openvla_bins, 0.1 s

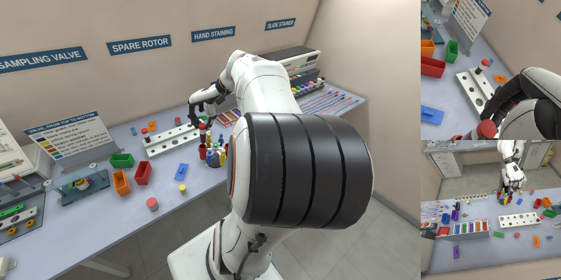R -35 -66 700, -1 71 70, -88 -34 33, 24, tips 21 42 176, 34 88 178, 9 88 178, -14 60 80, -31 60 72. Base. Head -32 45. Camera 702, 0 -71 -70

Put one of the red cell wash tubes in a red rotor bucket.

127 131 131 128 128 128 17 128 128 128 128 128 128 128 128 128 128 128 128 128 128 128 128 128 128 128 128
